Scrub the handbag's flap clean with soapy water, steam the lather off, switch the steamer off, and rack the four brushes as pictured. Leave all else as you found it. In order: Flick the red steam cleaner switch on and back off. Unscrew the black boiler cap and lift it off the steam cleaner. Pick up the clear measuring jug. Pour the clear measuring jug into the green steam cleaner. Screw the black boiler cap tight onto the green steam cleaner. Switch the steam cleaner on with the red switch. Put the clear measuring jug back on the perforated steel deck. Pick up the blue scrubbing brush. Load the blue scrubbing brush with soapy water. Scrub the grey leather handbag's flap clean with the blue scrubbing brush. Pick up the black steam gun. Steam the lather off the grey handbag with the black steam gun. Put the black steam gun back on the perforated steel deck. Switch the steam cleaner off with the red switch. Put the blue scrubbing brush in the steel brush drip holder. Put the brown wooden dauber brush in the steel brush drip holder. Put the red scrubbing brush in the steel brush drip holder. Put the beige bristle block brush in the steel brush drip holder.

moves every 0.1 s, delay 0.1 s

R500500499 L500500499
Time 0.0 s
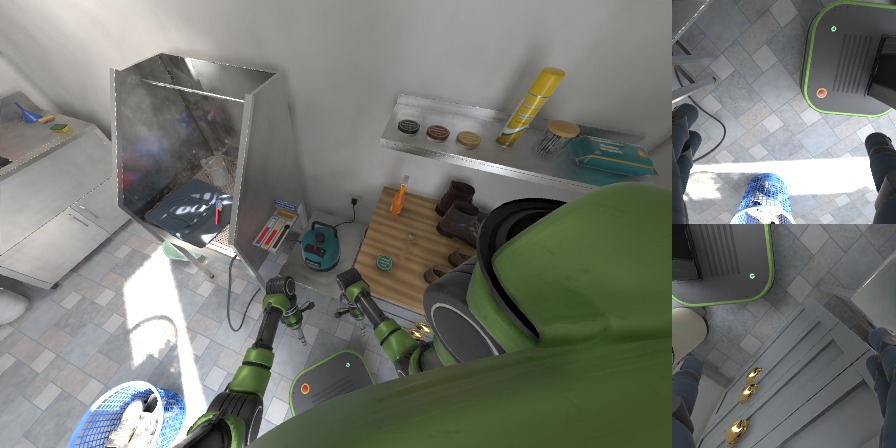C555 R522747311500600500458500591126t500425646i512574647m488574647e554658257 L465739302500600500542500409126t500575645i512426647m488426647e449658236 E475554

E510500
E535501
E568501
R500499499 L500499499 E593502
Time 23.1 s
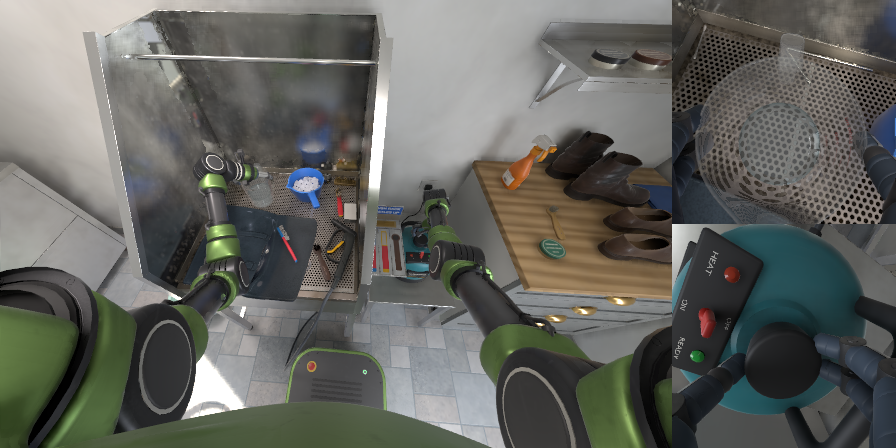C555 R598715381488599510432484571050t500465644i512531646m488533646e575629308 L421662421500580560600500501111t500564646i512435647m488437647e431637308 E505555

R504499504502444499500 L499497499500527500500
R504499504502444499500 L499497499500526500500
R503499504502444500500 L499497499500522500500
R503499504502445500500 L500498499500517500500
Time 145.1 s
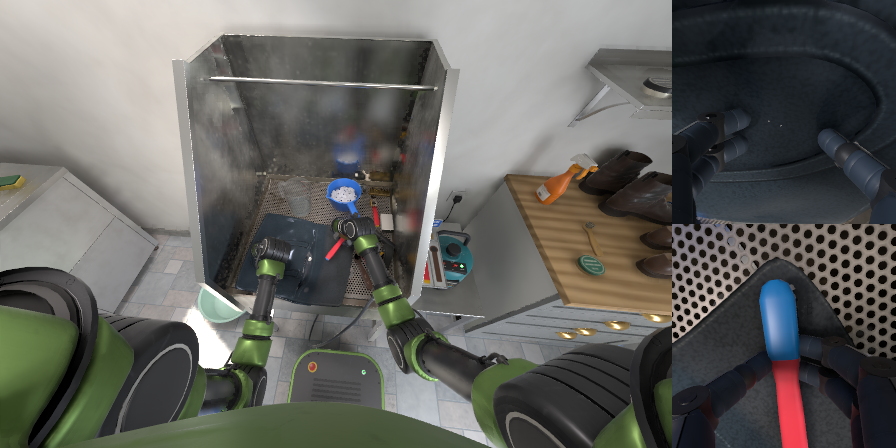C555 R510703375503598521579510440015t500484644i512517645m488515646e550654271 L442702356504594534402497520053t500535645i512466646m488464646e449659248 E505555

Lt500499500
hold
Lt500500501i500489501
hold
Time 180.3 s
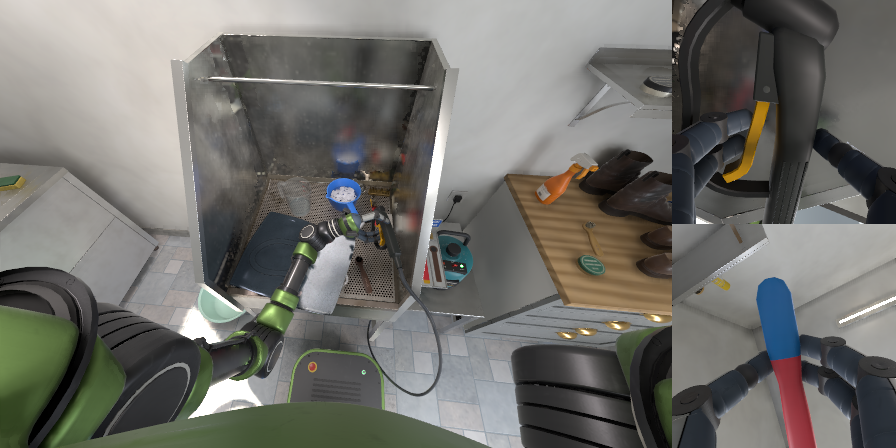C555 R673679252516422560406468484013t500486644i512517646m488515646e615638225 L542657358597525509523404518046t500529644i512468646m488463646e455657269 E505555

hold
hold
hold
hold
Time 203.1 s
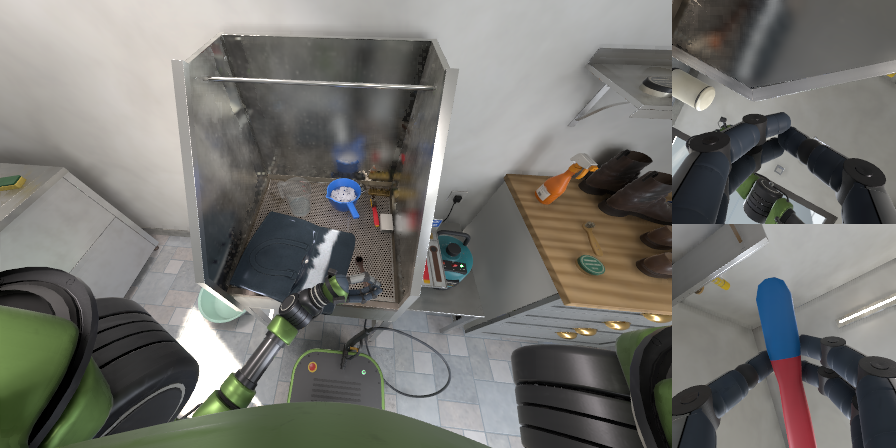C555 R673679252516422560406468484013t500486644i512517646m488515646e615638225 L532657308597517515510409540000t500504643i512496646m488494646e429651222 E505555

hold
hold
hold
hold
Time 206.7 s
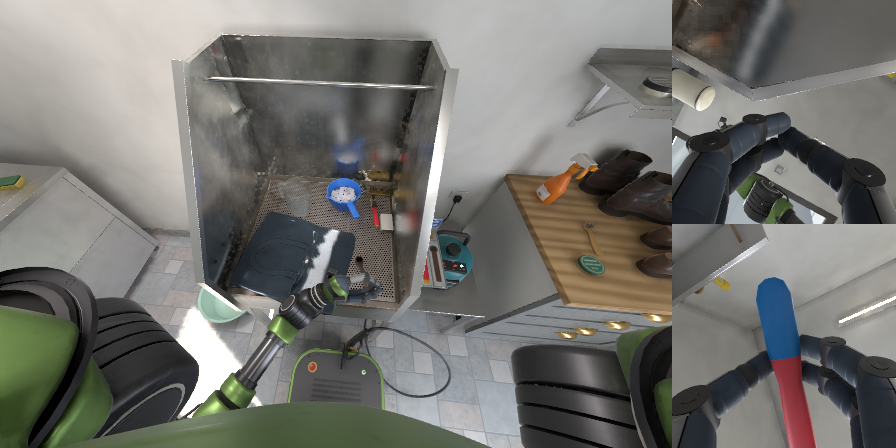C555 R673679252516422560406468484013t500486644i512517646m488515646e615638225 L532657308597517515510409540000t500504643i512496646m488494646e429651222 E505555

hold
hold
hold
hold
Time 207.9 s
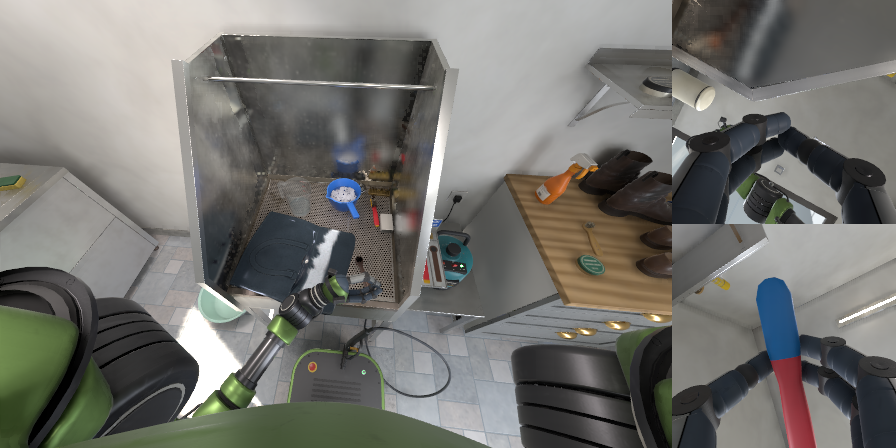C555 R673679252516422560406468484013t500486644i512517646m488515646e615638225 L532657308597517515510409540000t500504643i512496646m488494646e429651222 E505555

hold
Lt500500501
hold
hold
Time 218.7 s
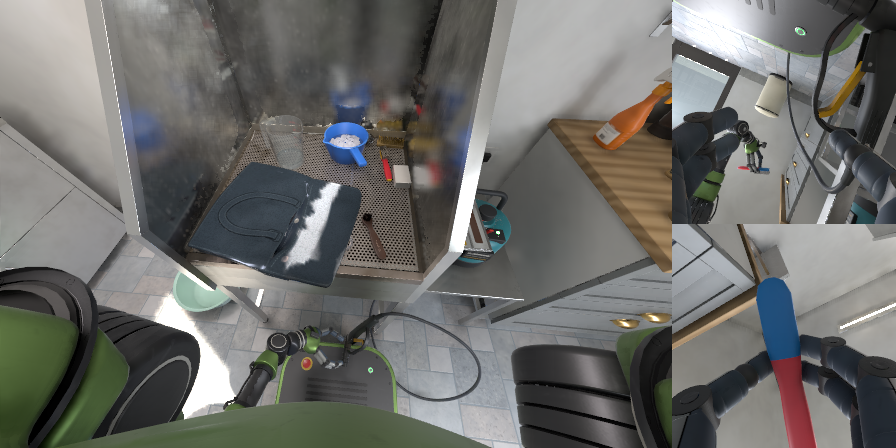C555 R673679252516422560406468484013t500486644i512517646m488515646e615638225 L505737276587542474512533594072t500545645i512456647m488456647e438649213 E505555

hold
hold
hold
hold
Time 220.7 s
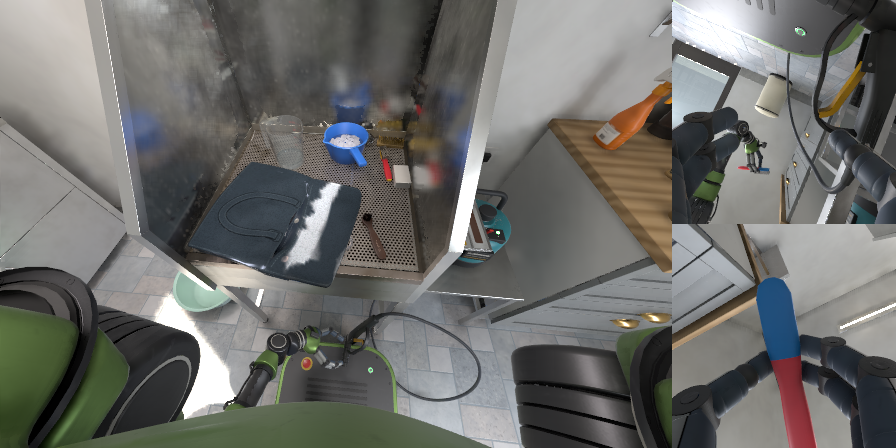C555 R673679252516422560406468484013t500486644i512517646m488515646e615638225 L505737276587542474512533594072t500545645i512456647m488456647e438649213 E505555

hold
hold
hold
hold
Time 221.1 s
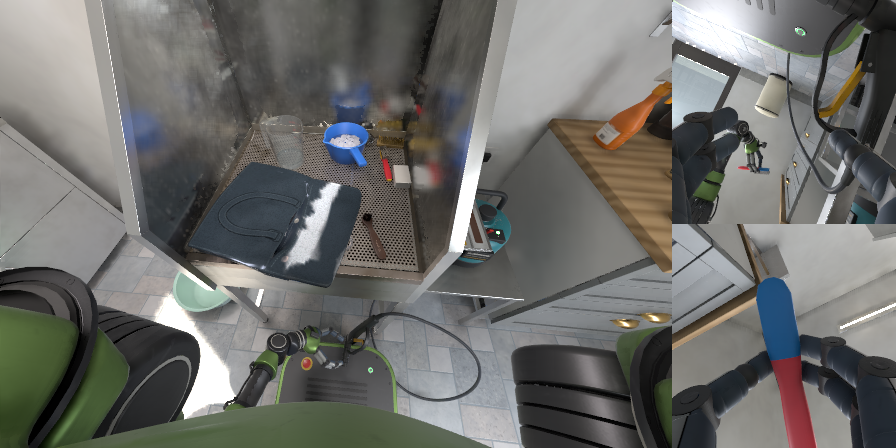C555 R673679252516422560406468484013t500486644i512517646m488515646e615638225 L505737276587542474512533594072t500545645i512456647m488456647e438649213 E505555

hold
hold
hold
hold
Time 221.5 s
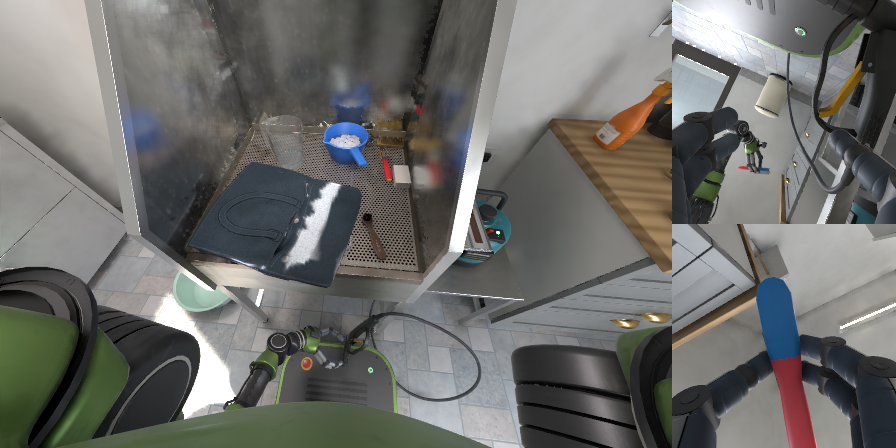C555 R673679252516422560406468484013t500486644i512517646m488515646e615638225 L505737276587542474512533594072t500545645i512456647m488456647e438649213 E505555

hold
hold
hold
hold
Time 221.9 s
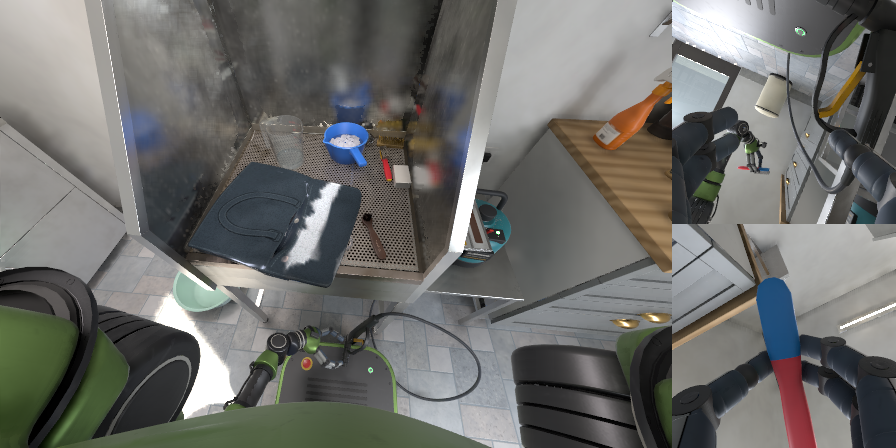C555 R673679252516422560406468484013t500486644i512517646m488515646e615638225 L505737276587542474512533594072t500545645i512456647m488456647e438649213 E505555

hold
hold
hold
hold
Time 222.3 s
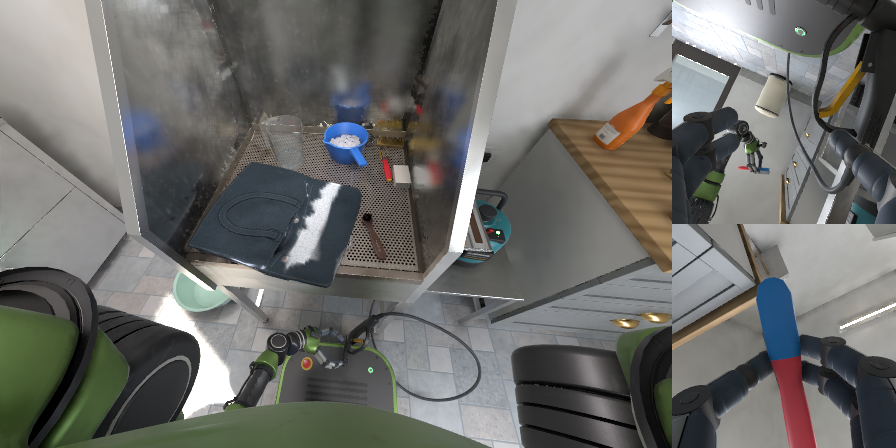C555 R673679252516422560406468484013t500486644i512517646m488515646e615638225 L505737276587542474512533594072t500545645i512456647m488456647e438649213 E505555

hold
hold
hold
hold
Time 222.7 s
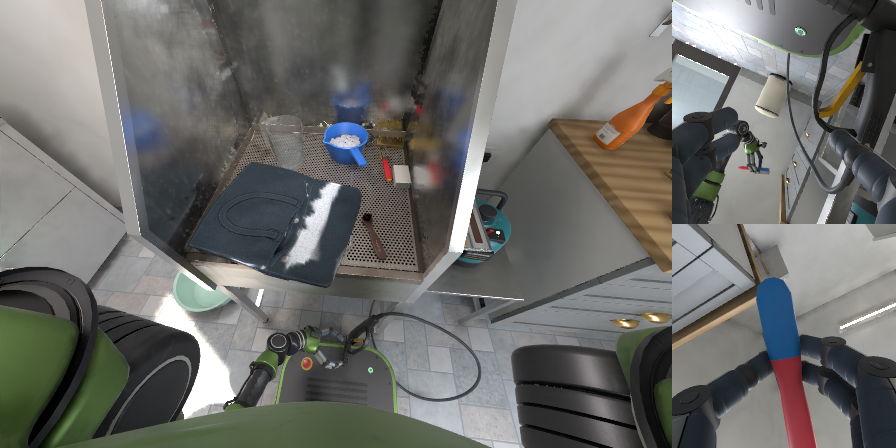C555 R673679252516422560406468484013t500486644i512517646m488515646e615638225 L505737276587542474512533594072t500545645i512456647m488456647e438649213 E505555

hold
hold
hold
hold
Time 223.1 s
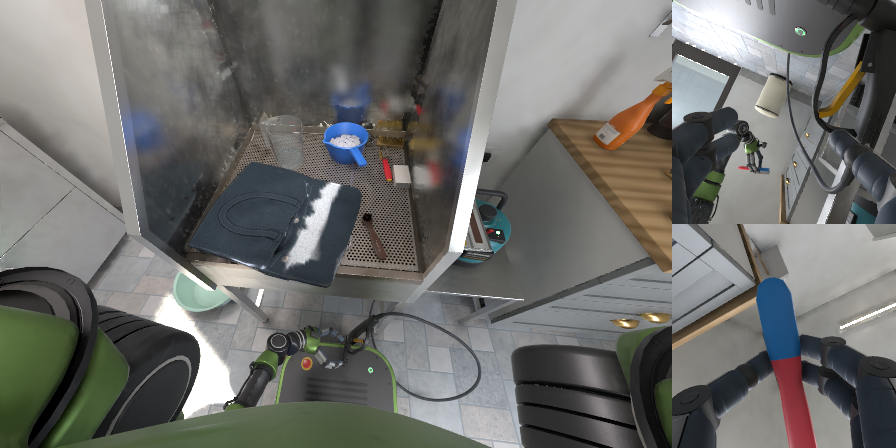C555 R673679252516422560406468484013t500486644i512517646m488515646e615638225 L505737276587542474512533594072t500545645i512456647m488456647e438649213 E505555

hold
hold
hold
hold
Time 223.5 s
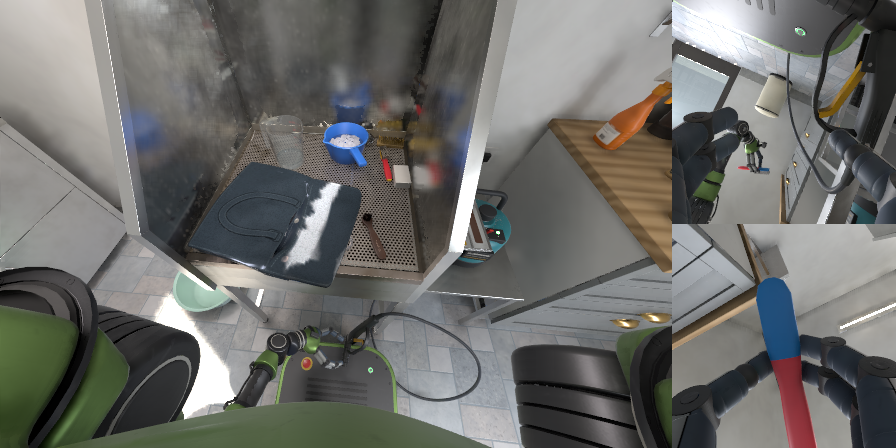C555 R673679252516422560406468484013t500486644i512517646m488515646e615638225 L505737276587542474512533594072t500545645i512456647m488456647e438649213 E505555

hold
hold
hold
hold
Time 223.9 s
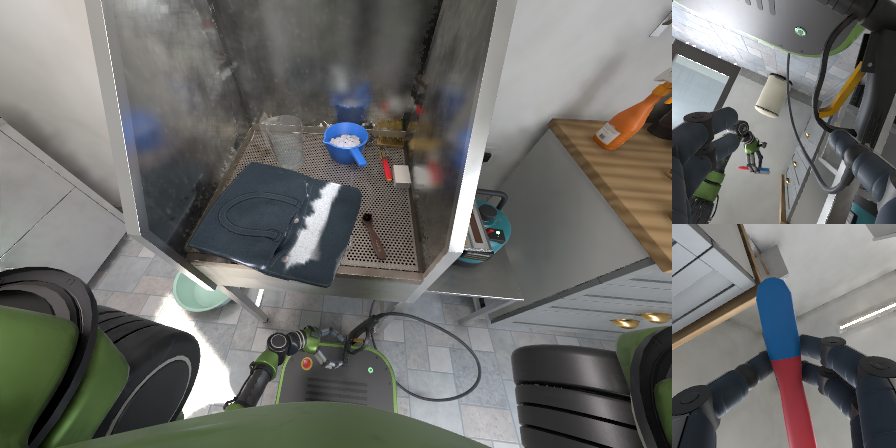C555 R673679252516422560406468484013t500486644i512517646m488515646e615638225 L505737276587542474512533594072t500545645i512456647m488456647e438649213 E505555

hold
hold
hold
hold
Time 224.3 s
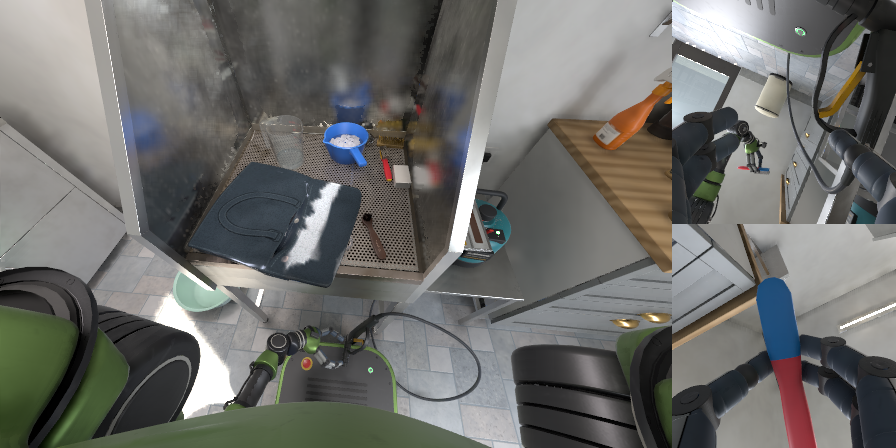C555 R673679252516422560406468484013t500486644i512517646m488515646e615638225 L505737276587542474512533594072t500545645i512456647m488456647e438649213 E505555

hold
hold
hold
hold
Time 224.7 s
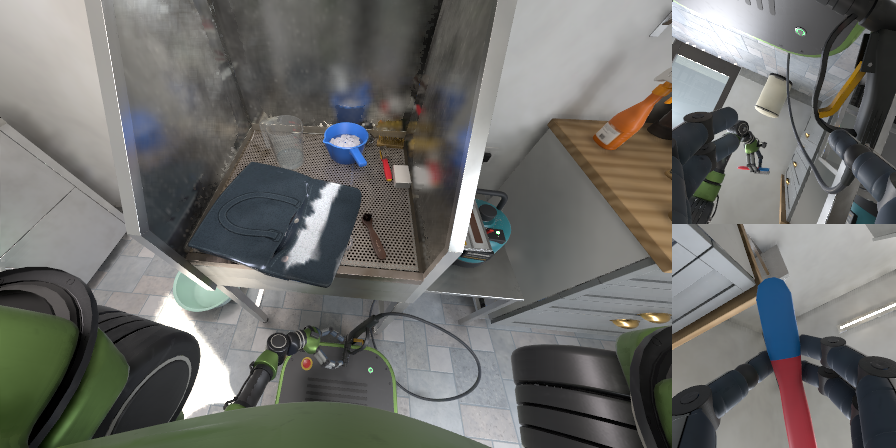C555 R673679252516422560406468484013t500486644i512517646m488515646e615638225 L505737276587542474512533594072t500545645i512456647m488456647e438649213 E505555

hold
hold
hold
hold
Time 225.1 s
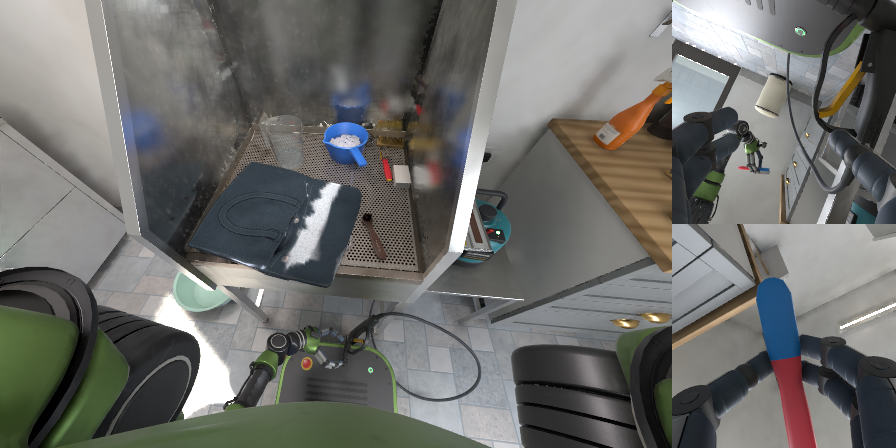C555 R673679252516422560406468484013t500486644i512517646m488515646e615638225 L505737276587542474512533594072t500545645i512456647m488456647e438649213 E505555

hold
hold
hold
hold
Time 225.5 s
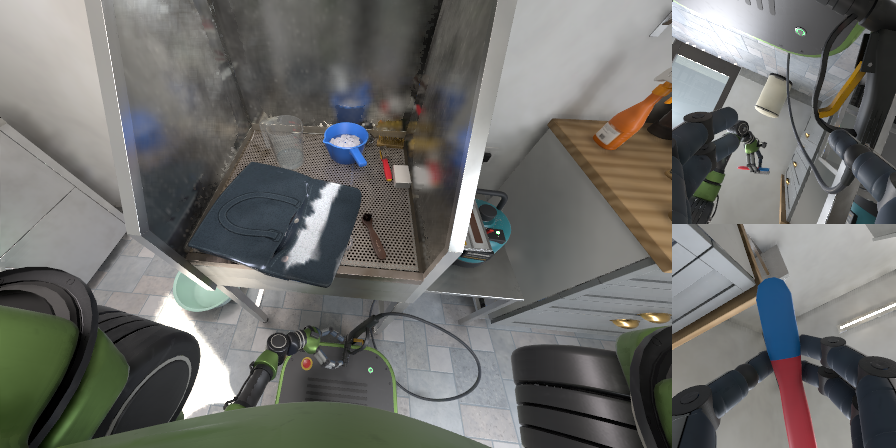C555 R673679252516422560406468484013t500486644i512517646m488515646e615638225 L505737276587542474512533594072t500545645i512456647m488456647e438649213 E505555

hold
hold
hold
hold
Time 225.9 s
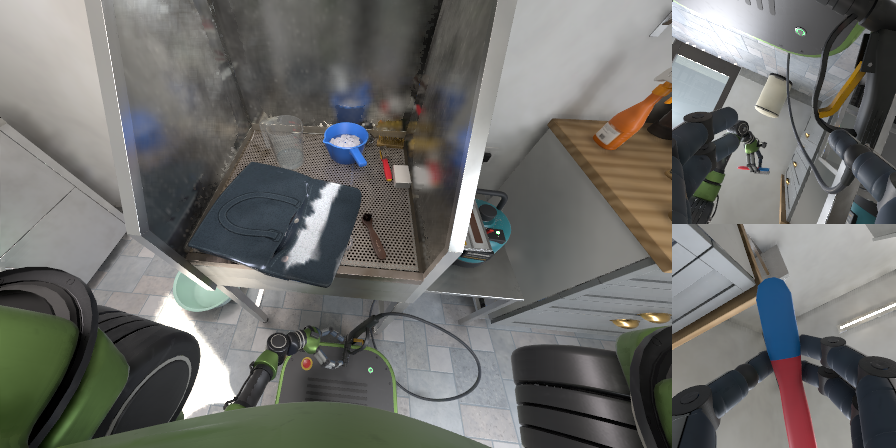C555 R673679252516422560406468484013t500486644i512517646m488515646e615638225 L505737276587542474512533594072t500545645i512456647m488456647e438649213 E505555

hold
hold
hold
hold
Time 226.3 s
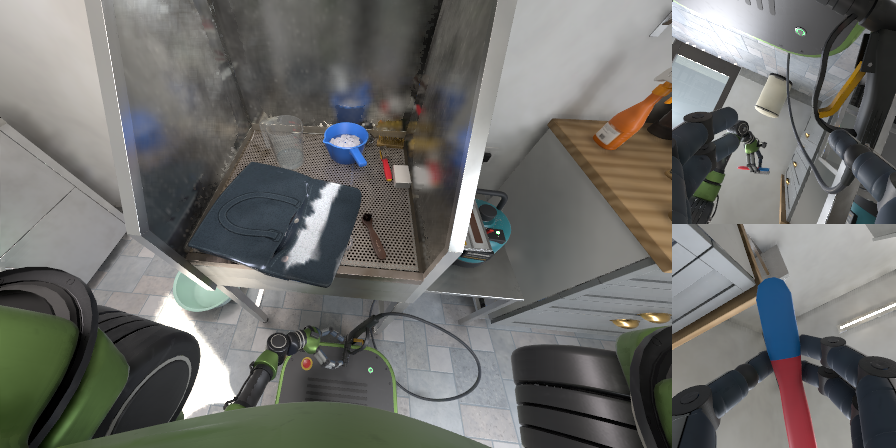C555 R673679252516422560406468484013t500486644i512517646m488515646e615638225 L505737276587542474512533594072t500545645i512456647m488456647e438649213 E505555

hold
hold
hold
hold
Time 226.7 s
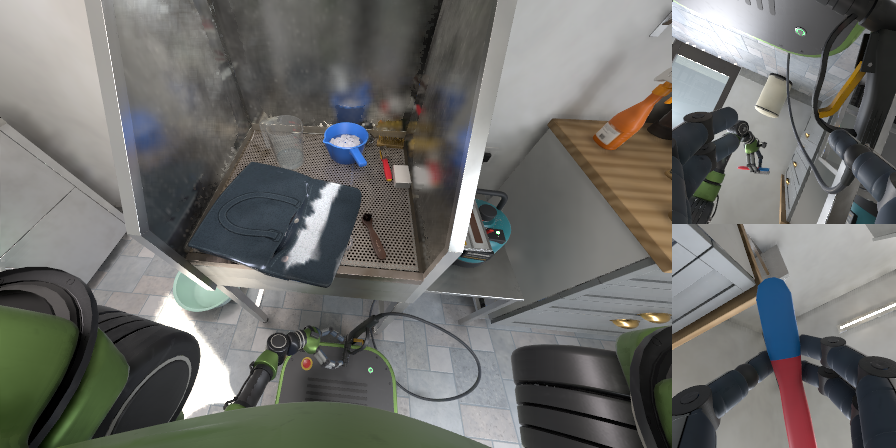C555 R673679252516422560406468484013t500486644i512517646m488515646e615638225 L505737276587542474512533594072t500545645i512456647m488456647e438649213 E505555

hold
hold
hold
hold
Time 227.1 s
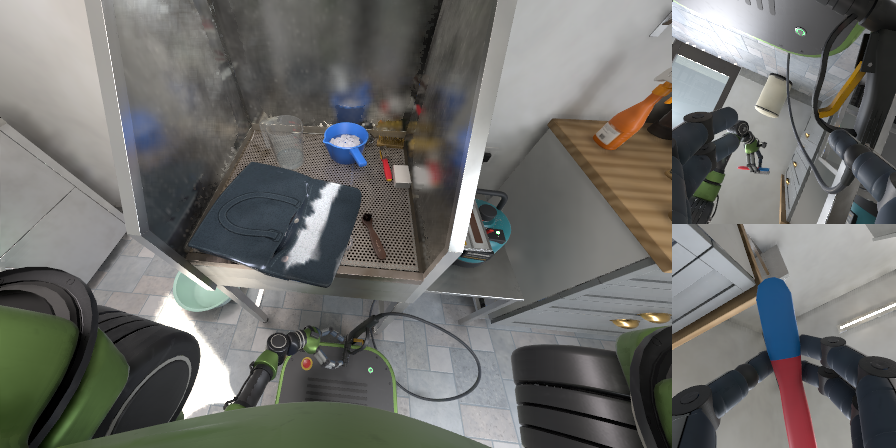C555 R673679252516422560406468484013t500486644i512517646m488515646e615638225 L505737276587542474512533594072t500545645i512456647m488456647e438649213 E505555

hold
hold
hold
hold
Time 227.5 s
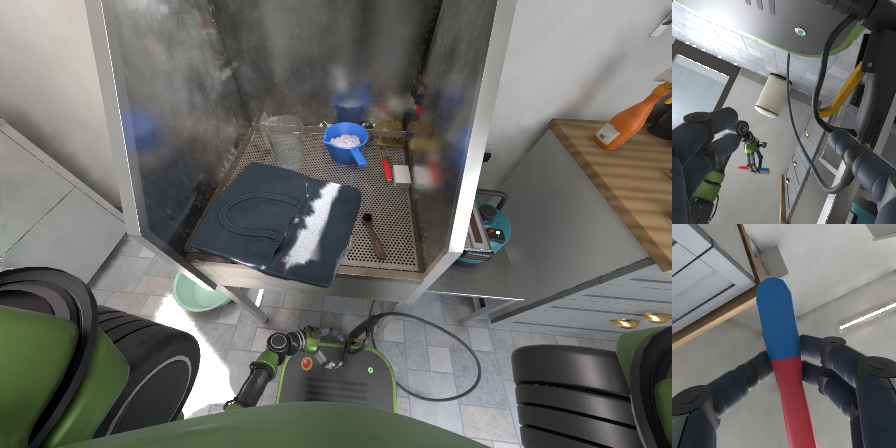C555 R673679252516422560406468484013t500486644i512517646m488515646e615638225 L505737276587542474512533594072t500545645i512456647m488456647e438649213 E505555

hold
hold
hold
hold
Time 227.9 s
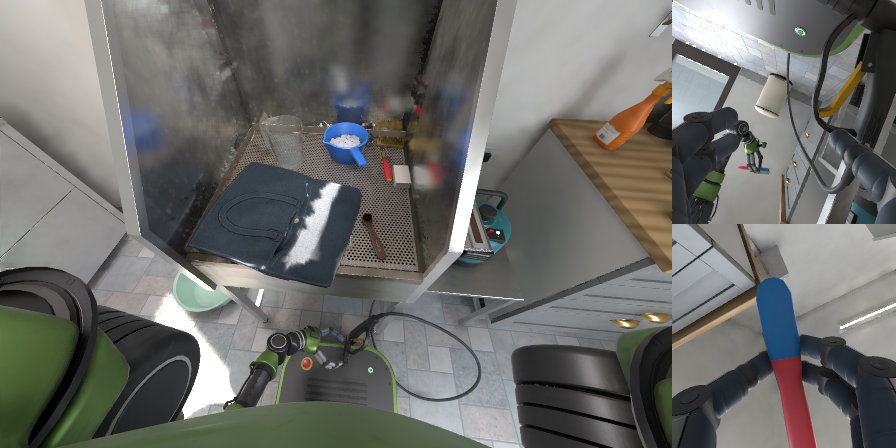C555 R673679252516422560406468484013t500486644i512517646m488515646e615638225 L505737276587542474512533594072t500545645i512456647m488456647e438649213 E505555

hold
L501501502t500501500i500499500m500499500
L505509513501501501500t500503500i500497500m500497500
L510518525501502502500
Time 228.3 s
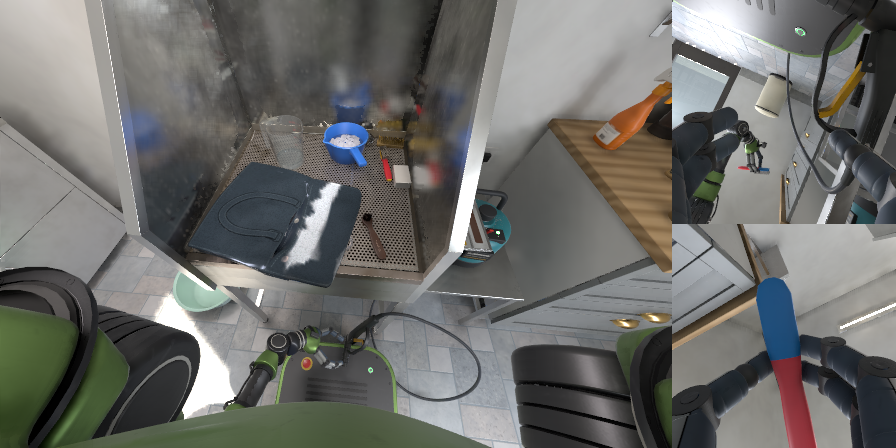C555 R673679252516422560406468484013t500486644i512517646m488515646e615638225 L506738277587542474512533594073t500546645i512455647m488456647e438650214 E505555

L513525534m500497500
L515528538500502503500
L516528538500502503500m500499500
L517527536500503503500
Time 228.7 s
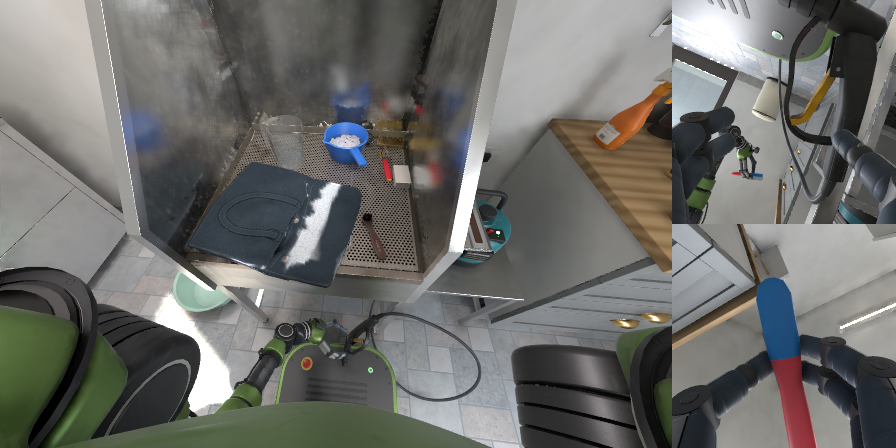C555 R673679252516422560406468484013t500486644i512517646m488515646e615638225 L511746289585544472514533593077t500548645i512453647m488453647e441656230 E505555

L518525526
L520520515500501502500
L515514505
hold
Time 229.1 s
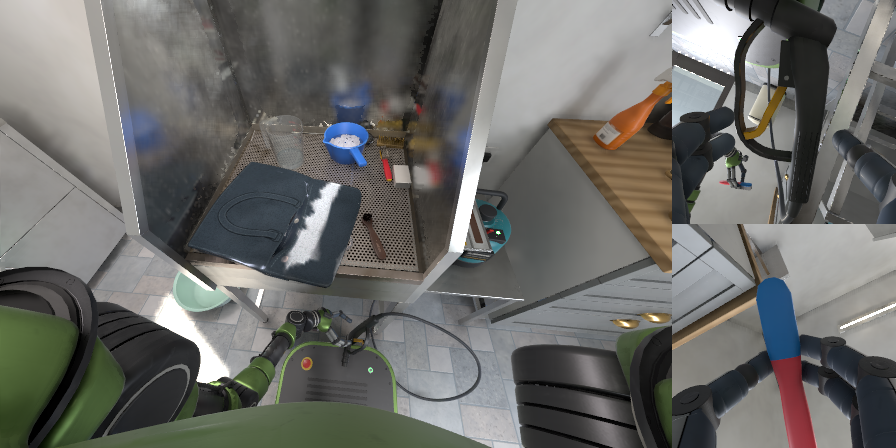C555 R673679252516422560406468484013t500486644i512517646m488515646e615638225 L517754295584546470515533593077t500548645i512453647m488453647e445658243 E505555

hold
hold
hold
hold
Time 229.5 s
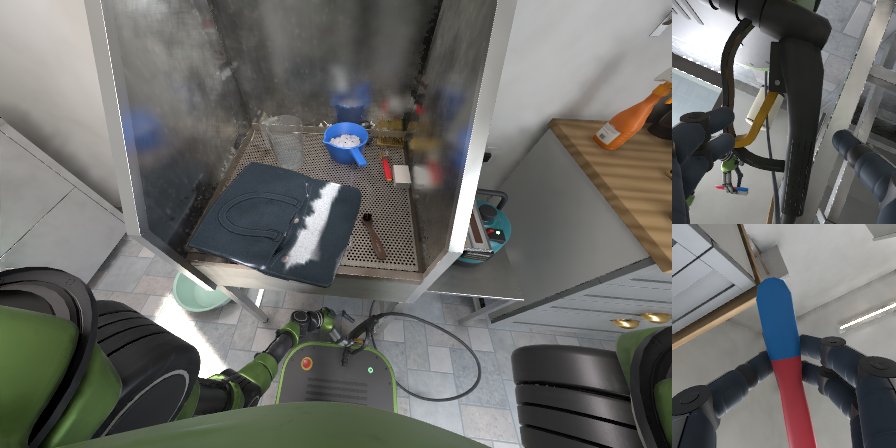C555 R673679252516422560406468484013t500486644i512517646m488515646e615638225 L518754295583547470515533593077t500548645i512453647m488453647e445658243 E505555

hold
hold
hold
hold
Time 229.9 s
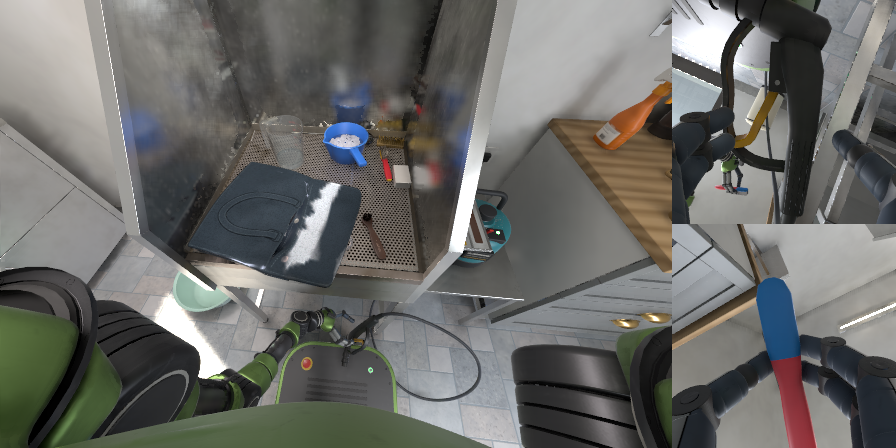C555 R673679252516422560406468484013t500486644i512517646m488515646e615638225 L518754295583547470515533593077t500548645i512453647m488453647e445658243 E505555

hold
hold
hold
hold
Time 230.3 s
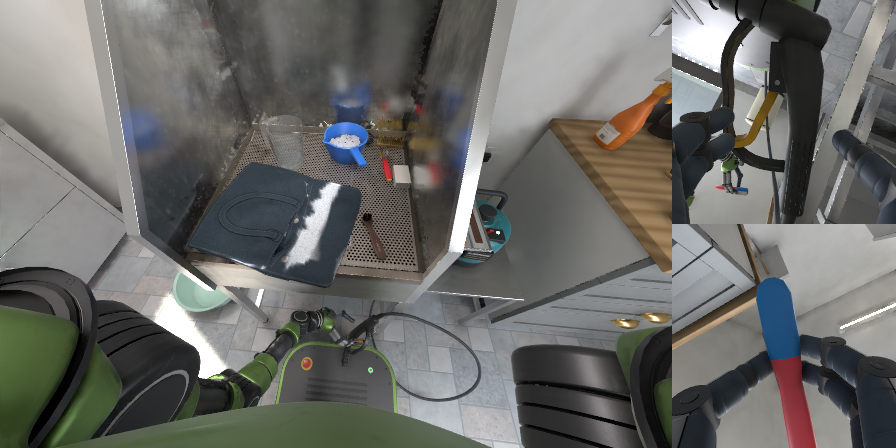C555 R673679252516422560406468484013t500486644i512517646m488515646e615638225 L518754295583547470515533593077t500548645i512453647m488453647e445658243 E505555

hold
hold
hold
hold
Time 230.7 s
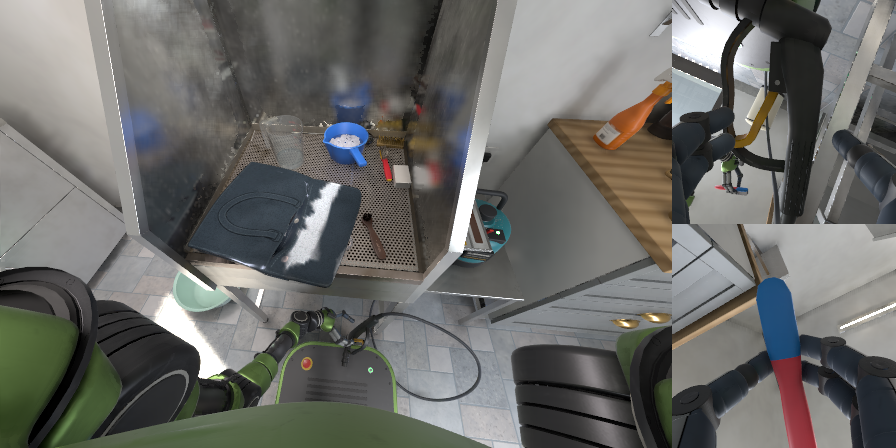C555 R673679252516422560406468484013t500486644i512517646m488515646e615638225 L518754295583547470515533593077t500548645i512453647m488453647e445658243 E505555

hold
hold
hold
hold
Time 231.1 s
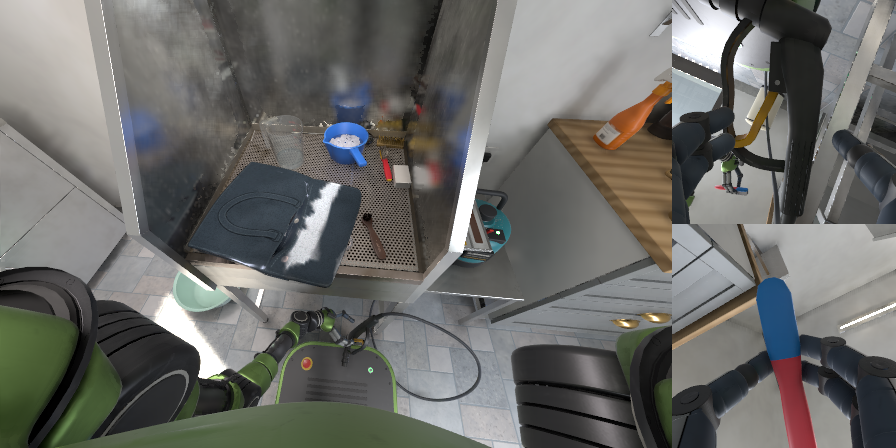C555 R673679252516422560406468484013t500486644i512517646m488515646e615638225 L518754295583547470515533593077t500548645i512453647m488453647e445658243 E505555

hold
hold
hold
hold
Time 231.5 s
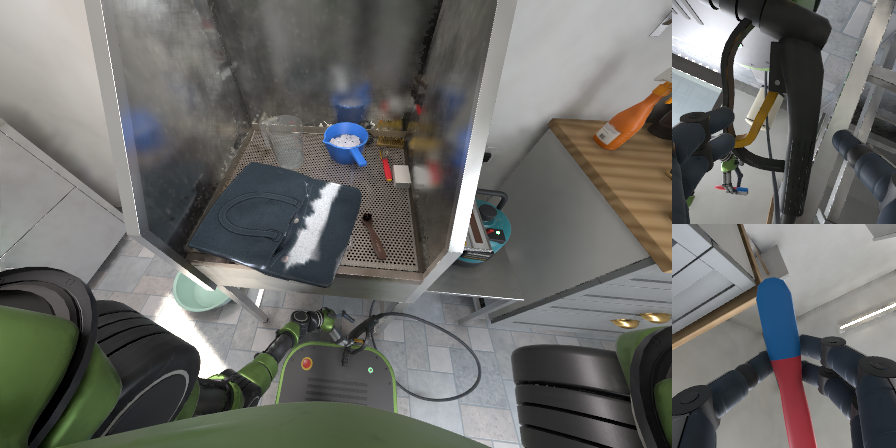C555 R673679252516422560406468484013t500486644i512517646m488515646e615638225 L518754295583547470515533593077t500548645i512453647m488453647e445658243 E505555

hold
hold
hold
hold
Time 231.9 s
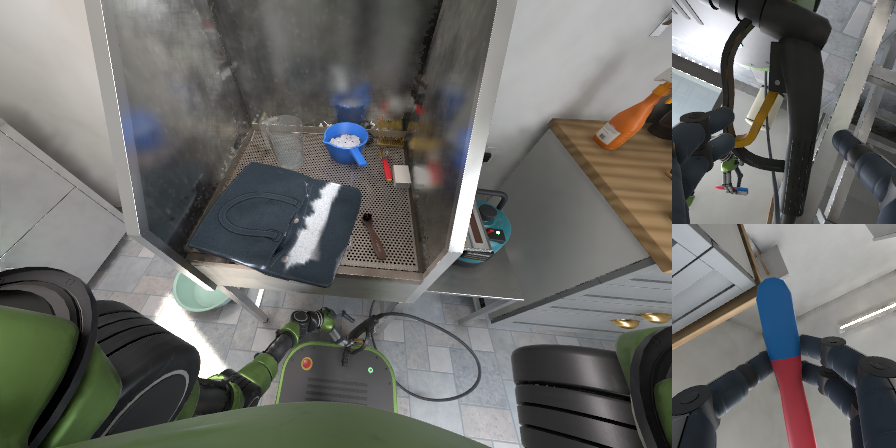C555 R673679252516422560406468484013t500486644i512517646m488515646e615638225 L518754295583547470515533593077t500548645i512453647m488453647e445658243 E505555

hold
hold
hold
hold
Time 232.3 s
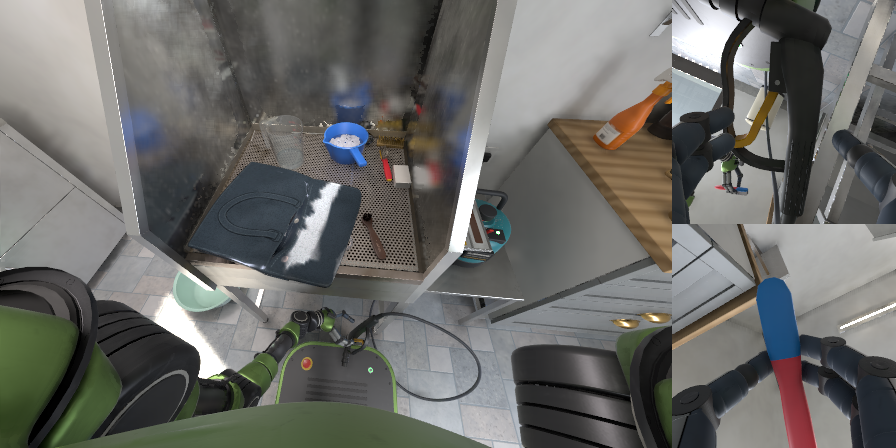C555 R673679252516422560406468484013t500486644i512517646m488515646e615638225 L518754295583547470515533593077t500548645i512453647m488453647e445658243 E505555

hold
hold
L505504499499500497500
L510508498498501495500
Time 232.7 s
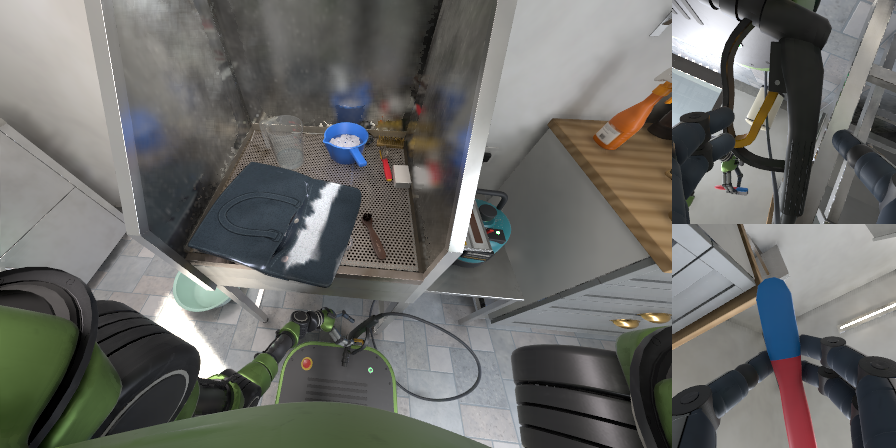C555 R673679252516422560406468484013t500486644i512517646m488515646e615638225 L518755295584546470515533593077t500548645i512453647m488453647e445658244 E505555

L514511497497501495500
L514510496
L513509496
L512507497
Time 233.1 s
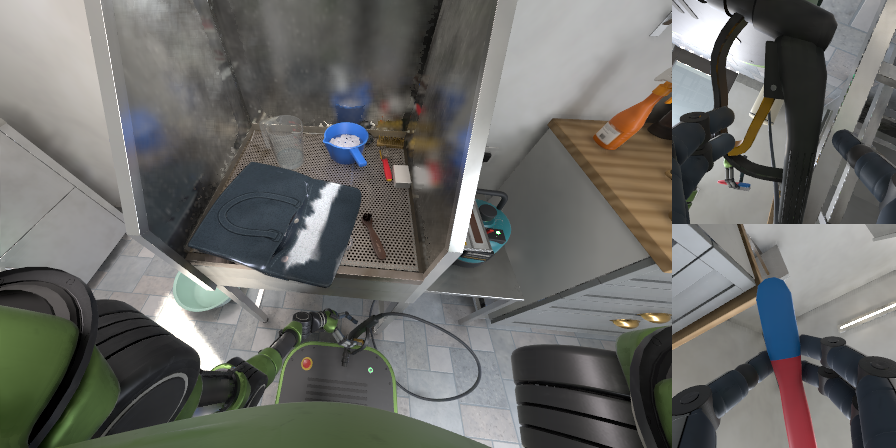C555 R673679252516422560406468484013t500486644i512517646m488515646e615638225 L522758294585542468517535592077t500548645i512453647m488453647e448659251 E505555

L511506497
L511506498
L510506498
L510506499
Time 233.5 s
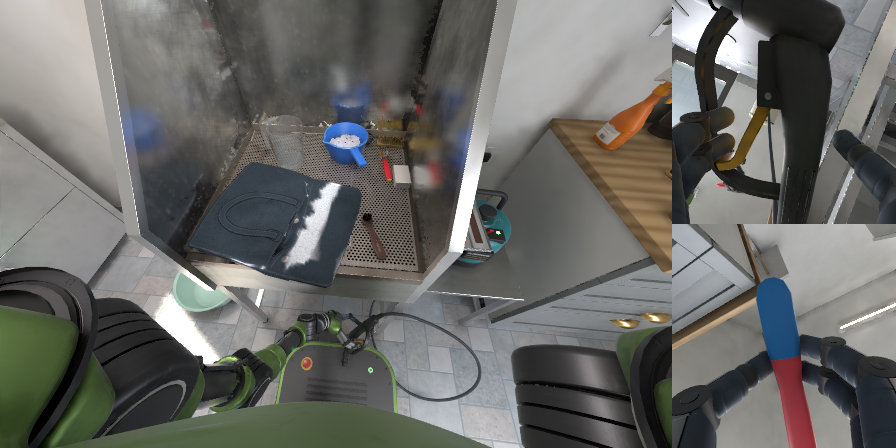C555 R673679252516422560406468484013t500486644i512517646m488515646e615638225 L526760293585542468517535592077t500548645i512453647m488453647e450659255 E505555

L510505500
L509505499
hold
L503502499
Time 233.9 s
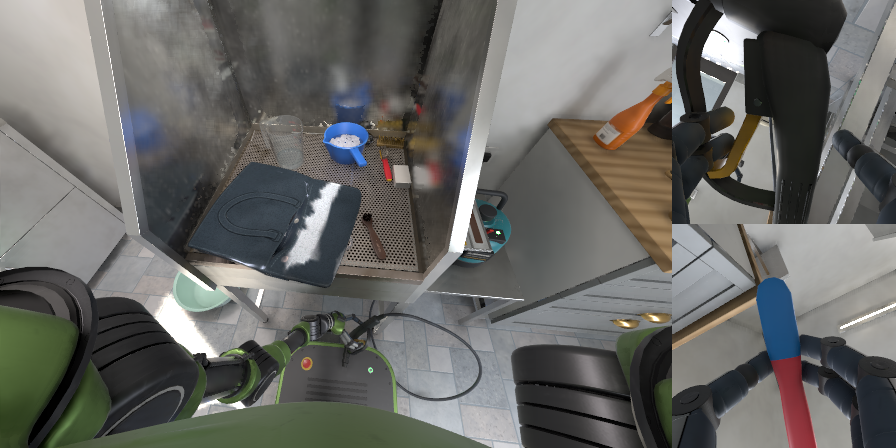C555 R673679252516422560406468484013t500486644i512517646m488515646e615638225 L529762293585542468517535592078t500548645i512453647m488453647e453658259 E505555

hold
hold
hold
Li500499500
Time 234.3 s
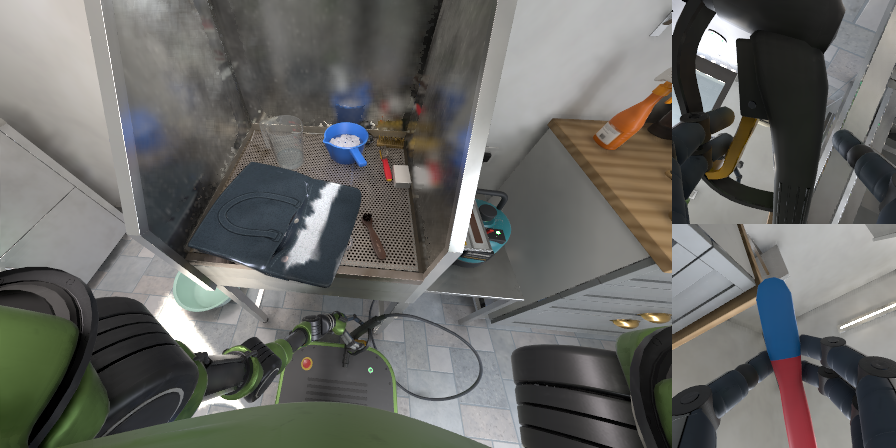C555 R673679252516422560406468484013t500486644i512517646m488515646e615638225 L530762293585542468517535592078t500548645i512453647m488453647e454658259 E505555

hold
hold
Lm500501500
hold
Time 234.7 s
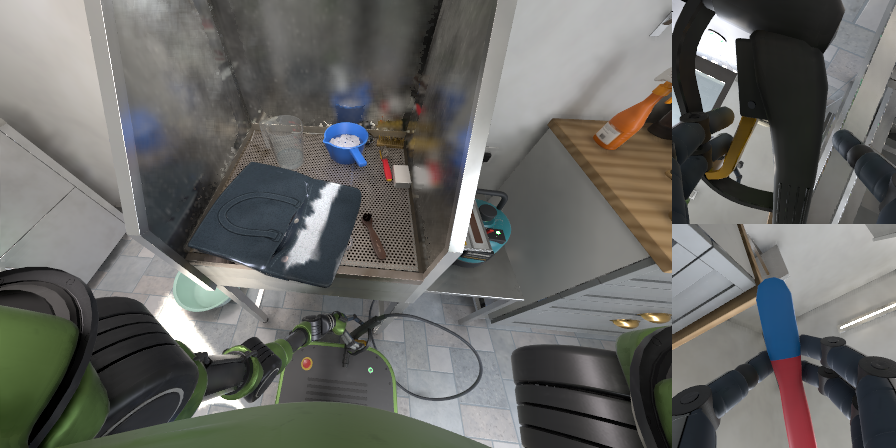C555 R673679252516422560406468484013t500486644i512517646m488515646e615638225 L530762293585542468517535592078t500548645i512453647m488453647e454658259 E505555

hold
hold
hold
hold
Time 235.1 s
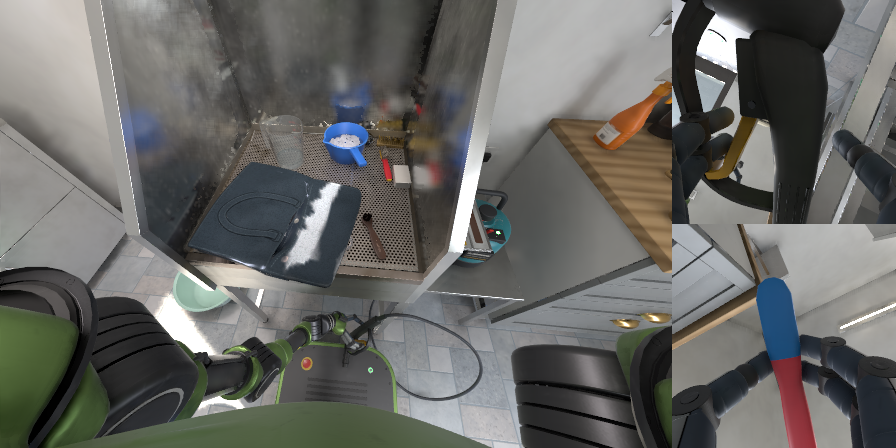C555 R673679252516422560406468484013t500486644i512517646m488515646e615638225 L530762293585542468517535592078t500548645i512453647m488453647e454658259 E505555

hold
hold
hold
Lt500497500i500503500
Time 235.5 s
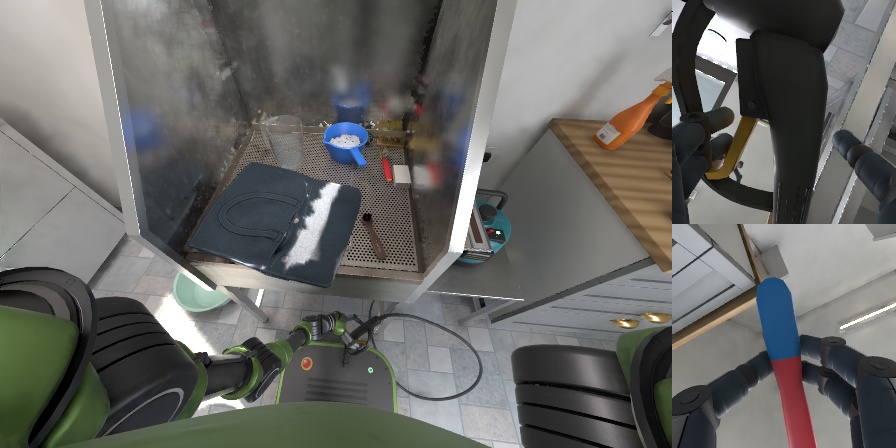C555 R673679252516422560406468484013t500486644i512517646m488515646e615638225 L530762293585542468517535592078t500548645i512453647m488453647e454658259 E505555

Lt500495500i500505500m500500499
Lt500495500m500499500
Lt500495500i500505500m500499500
Lt500495500i500505500m500500501
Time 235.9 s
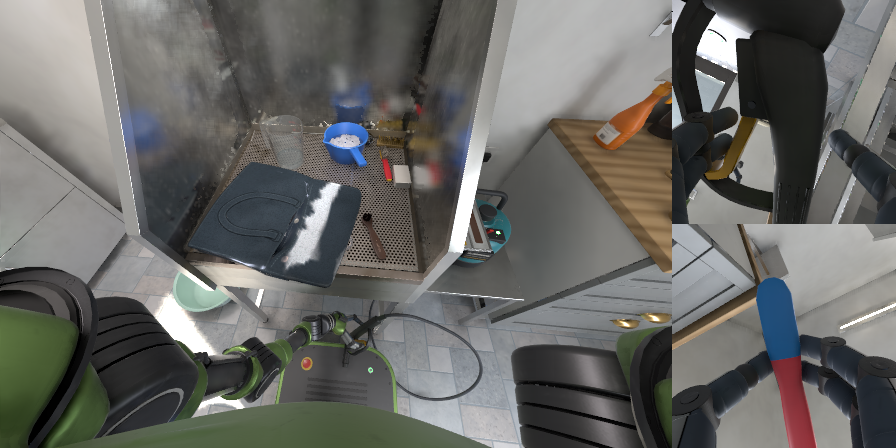C555 R673679252516422560406468484013t500486644i512517646m488515646e615638225 L530762293585542468517535592071t500543645i512458647m488452646e454658259 E505555

Lt500495500i500505500m500501500
Lt500495500i500505500m500501500
Lt500495500i500505500m500499500
Lt500495500i500505500m500499500
